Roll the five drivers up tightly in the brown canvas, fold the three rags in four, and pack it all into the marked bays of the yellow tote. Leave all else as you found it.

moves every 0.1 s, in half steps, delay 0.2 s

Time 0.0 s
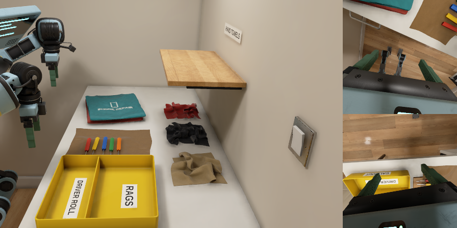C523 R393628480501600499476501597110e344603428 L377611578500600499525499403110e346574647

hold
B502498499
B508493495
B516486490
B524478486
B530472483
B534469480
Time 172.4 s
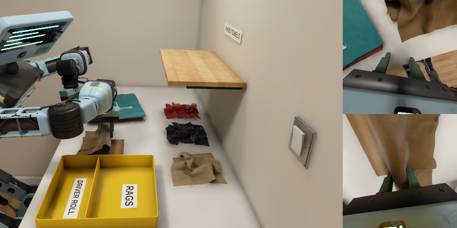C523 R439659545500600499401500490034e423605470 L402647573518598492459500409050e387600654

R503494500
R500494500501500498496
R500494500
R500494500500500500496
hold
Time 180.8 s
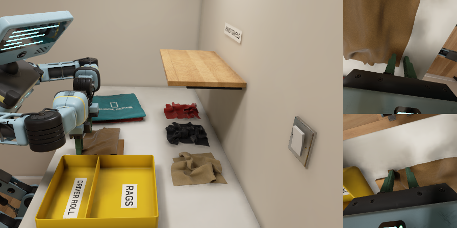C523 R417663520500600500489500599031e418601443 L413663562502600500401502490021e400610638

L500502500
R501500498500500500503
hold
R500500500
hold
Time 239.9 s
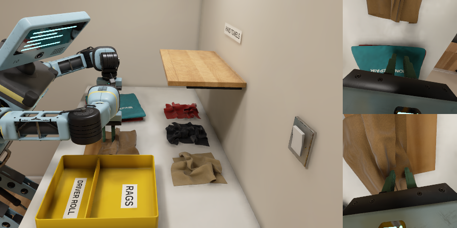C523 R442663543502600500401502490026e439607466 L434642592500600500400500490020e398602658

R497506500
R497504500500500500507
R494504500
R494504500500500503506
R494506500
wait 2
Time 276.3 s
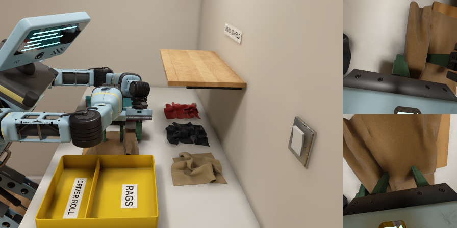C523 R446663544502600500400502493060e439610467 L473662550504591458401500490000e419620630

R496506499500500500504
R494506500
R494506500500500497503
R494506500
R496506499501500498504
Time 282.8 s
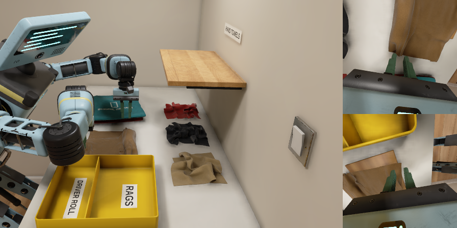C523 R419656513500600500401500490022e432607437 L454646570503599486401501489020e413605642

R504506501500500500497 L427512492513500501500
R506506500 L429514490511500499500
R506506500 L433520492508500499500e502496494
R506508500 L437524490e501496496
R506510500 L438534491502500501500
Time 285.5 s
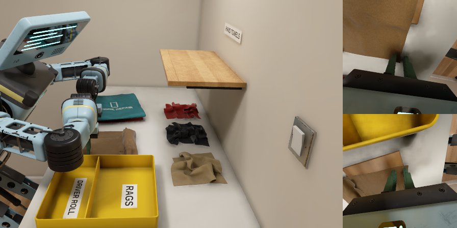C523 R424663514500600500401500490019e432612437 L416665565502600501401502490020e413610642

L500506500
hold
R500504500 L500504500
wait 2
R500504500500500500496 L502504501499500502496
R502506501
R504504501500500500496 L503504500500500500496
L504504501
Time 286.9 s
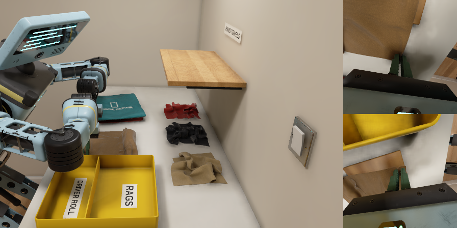C523 R424663514501600500401501490007e432612437 L417665565503600500401503490007e413610642

R506504500 L504504501
L504504501
R503506500
R503506500
hold
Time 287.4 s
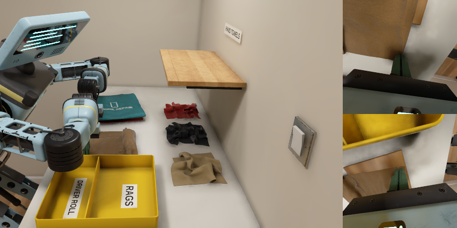C523 R425663514501600500401501489001e432612437 L418665565503600501400503490002e413610642

R503504500
hold
L502506501
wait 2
R506496500500502500500 L504496501499498502500
R510488498 L509484502499498504500
R514474499499502502500 L514468502499498504500
R516462500 L517458502499500504500
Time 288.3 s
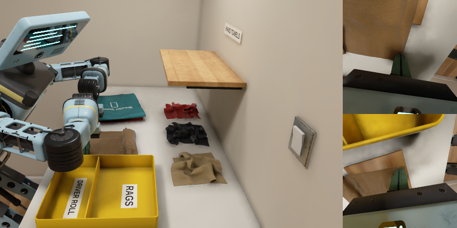C523 R425663514500600500401500489001e432612437 L418665565502600500401502490002e413610642

R517458502 L517454502
R517456502 L518452500
R520456502 L520454502
R523458501 L523458501
R527460502 L527458502
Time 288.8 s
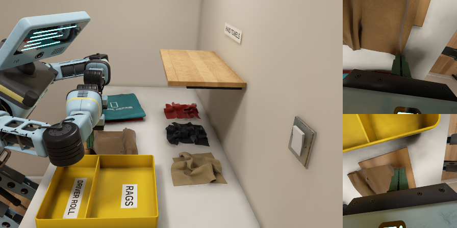C523 R430653514500600500400500490001e432607437 L423654566499600500401499490002e413605642

R530462502 L530460502
R534462503 L534462503
R537464503e503492505 L537464503e501478493
R537468503e501480508 L537470503e499478492
R540472503501500498500e502480507 L540474503
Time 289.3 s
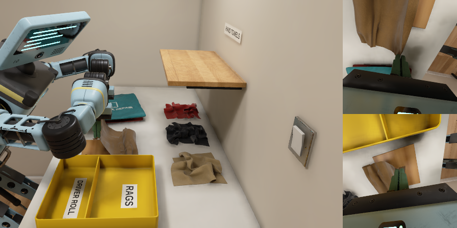C523 R437642515500600500400500491001e432602439 L430642567499600500401499490002e413600641

R544476504e501484508 L543478503500500497500
R547480504501500496500 L547480504500500494500
R547482504500500494500 L549482505500500494500
R549486505500500494500 L549484505501500496500
R551490505500500494500 L550488504501500496500
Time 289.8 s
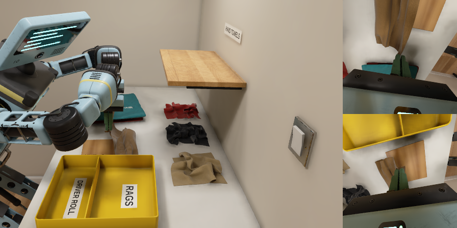C523 R449635516501600500400501490001e433598442 L442635568501600500401501490002e413596638

R553496504501500493500 L550496504501500493500
R553502504501500493500 L551502505501500493500
R551506505501500493500 L551508505501498493500
R551512505501500493500 L553514504501498493500
R550518504501500493500 L550516504501500493500e506500487
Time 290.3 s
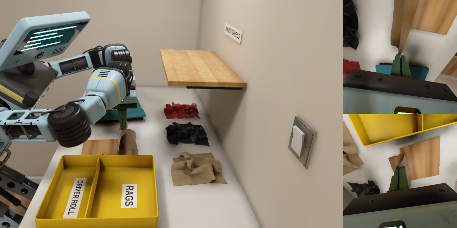C523 R463632517506600501401506490001e434597446 L455633569506600501401506490002e415596635

R546522503501500493500 L547520504501500493500
R541524504e505506512 L541522504500500494500
R536530505501500496500e505506512 L537532503
R534538503 L533538502500500497500
R527542502 L526542501
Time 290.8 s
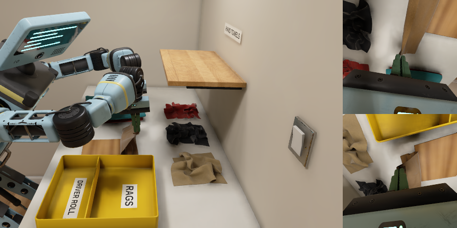C523 R475637518511599501401511490001e436600450 L468638571511599501401511489002e417597631

R521548500 L521546503
R516546503500500500500 L517548502500500500500
R511546502500500503500 L513546501500500503500
R507538501499500504500 L507540501499500504500
R506528500 L503528500
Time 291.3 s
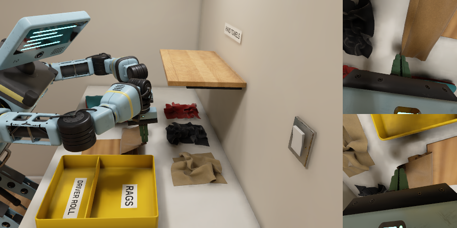C523 R482649519512599501401513490001e437605452 L475649571512599501401512489002e419603630

R503514500 L500514500
hold
R498500499 L500500500
hold
hold
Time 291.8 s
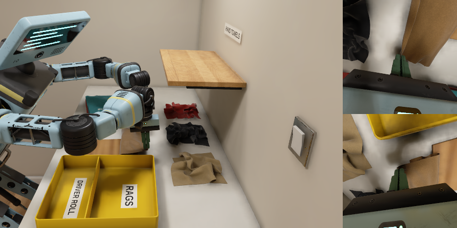C523 R484655519511599501401511490001e437609453 L476656572510599501401510489002e420607629

R504502501500500503500 L503502500500500503500
R507504501 L508504499
R510510501500500506500 L511506499499502504500
R511512502500500506500 L513508501500502506500
R509514502500500506500 L510512501500500506500
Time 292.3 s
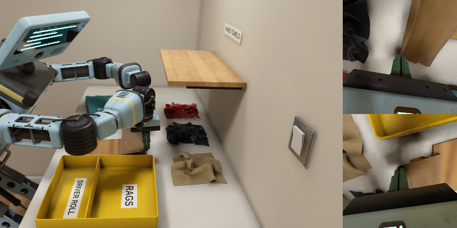C523 R484656519509600501401509490001e437609454 L477656571509600501401509489002e420607628

R506516500500500506500 L506514500499500507500
R503518500499500507500 L502516501499500507500
R502518501499500507500 L500518500500500506500
R499518502 L497520500500500506500
R496518499500500503500 L496518499
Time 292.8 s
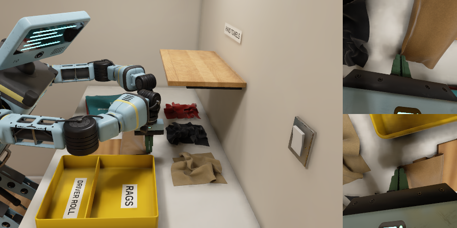C523 R486660519503600501401503490001e438611457 L479660572503600500401503490002e421609625

R493514499 L494514500500500503500
R493510499500500503500 L494510500
hold
R500502500
hold
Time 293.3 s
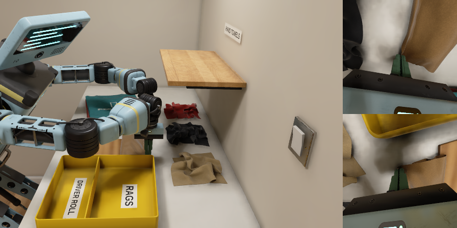C523 R485664519500600501400500490001e438613458 L478664572500600500401500490002e422612624

hold
R506500500498498499509 L504500501500500500508
R508500499498498499519 L508500499500500500518
R510502501e503492508 L511502499
R510502501 L510502501e501496496
hold
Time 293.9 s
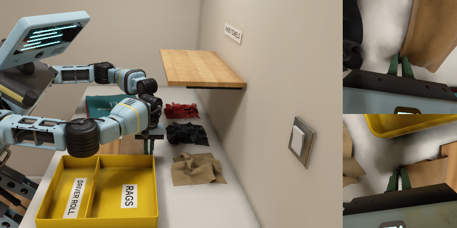C523 R486664519500600500401500489017e438613459 L479664572500600500401500490019e422612624

R502498501
hold
hold
hold
R503490500 L504490501
R504480501500500500510 L507480501498500499510
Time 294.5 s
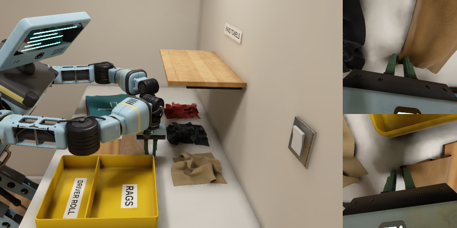C523 R487664519500600500401500489020e439612460 L480664572500600500401500490020e422611623

R500472500 L502472501
R491472495499500502521 L492472501500500500520
R477476490 L475474502
R462480488500500500513 L462480501500500500513
R458482490 L457484500
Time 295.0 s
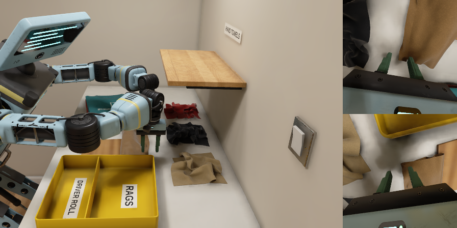C523 R486658519500600499401500489045e439610460 L479658572500600500401500490045e422609623

R460486491500500500511 L459488498499500502509
R461490493 L460490497e489492525
R460490494500500500510 L460490497500500500509e491486519
R459490496 L457490497
R461492495499500502505 L457492497500500500505
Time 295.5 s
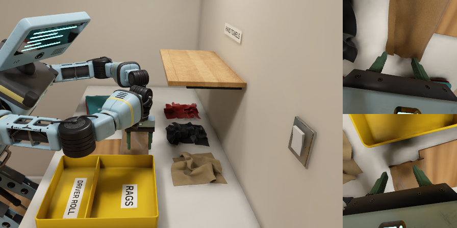C523 R475655516500600500401500489075e437609451 L468655571500600499401500490073e419607630

R469496496 L467496498
R477498499 L477498499
R487500499 L487500499
R496500499
hold
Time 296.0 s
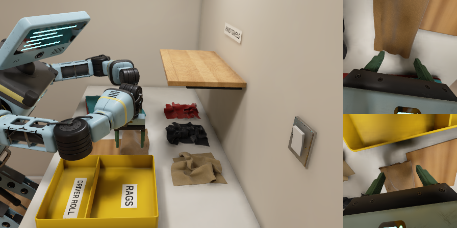C523 R467653516500600499401500489084e435608446 L459653571501600499401501490080e417606635

hold
R499506502 L500506497502500501497
R496512502503500500495 L498512496502500501495
R496520502e498504493 L498518496
R497522500500502500495 L498522496
R497522500500502500500 L500524497
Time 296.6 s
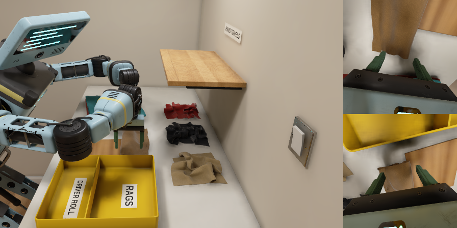C523 R466654516500600500401500489082e435609446 L459654570500600500401500490075e417607635

R499522502 L501524498
R500524500 L500526500
R500522500 L500524500500500500497
R500516500 L500520500
R500510500 L500514500
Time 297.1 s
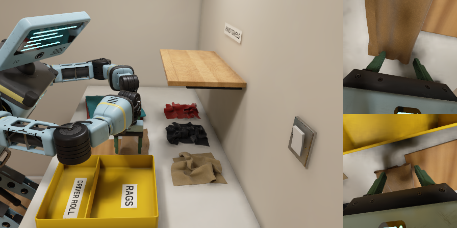C523 R466660516500600500400500490077e435612445 L459661570500600500401500490075e417610635

R500506500 L500508500
hold
hold
hold
hold
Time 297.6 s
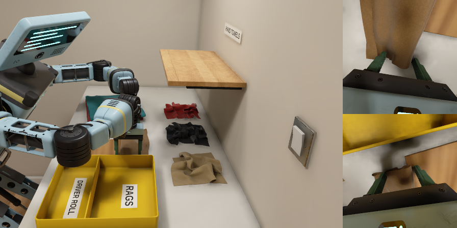C523 R466663516500600500400500490077e435613445 L459664570500600500401500490072e417612635

hold
R503500500500500500492 L500500500500500500497
R506500502500500500484 L500500500500500500492
R507500501
R507500501500500500492 L500502500500500500496
R507500501
R507500501498500499492 L500502503500500500496
R507500501
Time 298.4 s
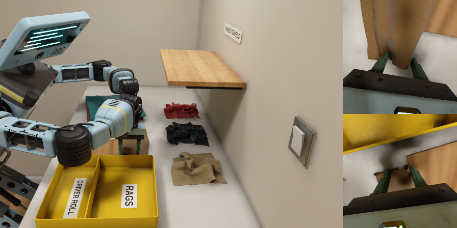C523 R467663516500600500400500490053e435613446 L459664570500600500401500490060e417612635

R506500502
hold
hold
hold
R501504498
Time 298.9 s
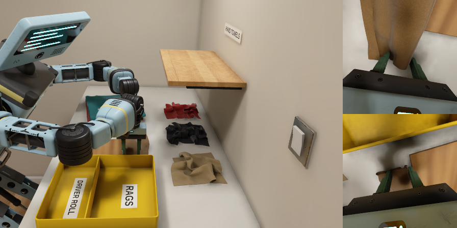C523 R469663516500600500400500490045e436613447 L459664570500600500401500490056e417612635

R501508498502498501500 L501502498
R501508498
R500506500
R500504500
hold
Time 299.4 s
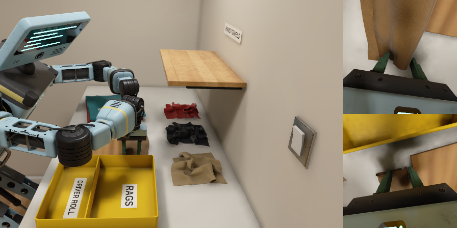C523 R469664516500600500401500489045e435614446 L459665570500600500401500490056e417612635

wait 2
L498502499
R500502500
R500504500 L500504500
R500506500 L500506500
R500506500 L500506500
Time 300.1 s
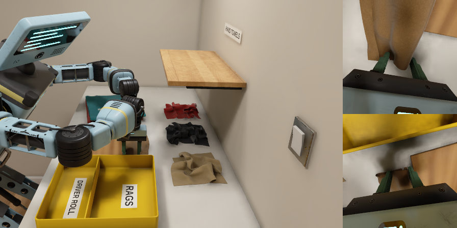C523 R469665516500600500401500489045e435614446 L459665570500600500401500490056e417612635

R500506500
hold
hold
R498506499499500502495 L500506500500500500493
hold
hold
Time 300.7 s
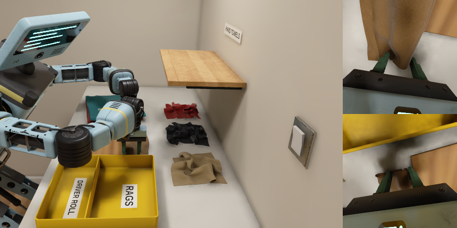C523 R469665516500600500401500489045e435614446 L459665570500600500401500490056e417613635

L500504503500500503500
hold
hold
L500506500
hold
R500504500
hold
R500506500 L500504500
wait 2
